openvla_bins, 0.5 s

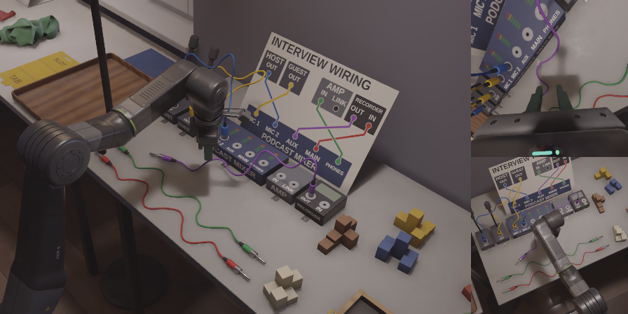R -70 -17 1369, -4 61 79, 2 80 -61, 28. Base. Camera 974, 4 -76 -65

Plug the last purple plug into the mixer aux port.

72 108 153 113 113 195 64 128 128 128
